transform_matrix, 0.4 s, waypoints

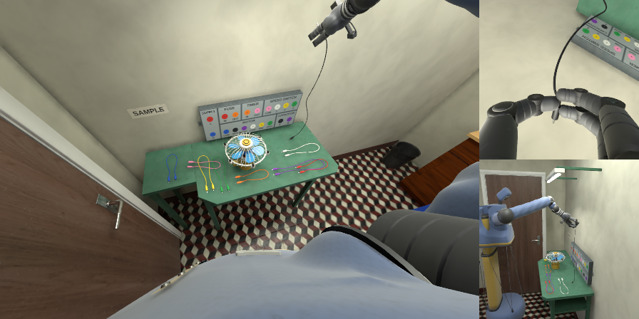R 875 -547 625, 79 -14 -59, -20 86 -47, 0, tips 0 -11 157, 15 5 158, -15 11 160. Base. Head -12 53. Camera 127 -27 849, 59 -13 -80, -22 -98 -1
matrix: -0.577 -0.196 0.793 0.875 -0.487 0.862 -0.141 -0.547 -0.656 -0.468 -0.593 0.625; gripper: 0.000; thumb: 0.000 -0.011 0.157; index: 0.015 0.005 0.158; middle: -0.015 0.011 0.160
base: 0.000 0.000 0.000
head: -0.218 0.918

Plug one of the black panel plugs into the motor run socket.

matrix: -0.853 -0.186 0.488 0.871 -0.291 0.945 -0.148 -0.475 -0.434 -0.268 -0.860 0.492; thumb: 0.000 0.000 0.150; index: 0.015 -0.001 0.154; middle: -0.015 -0.001 0.154
base: 0.000 0.000 -0.001
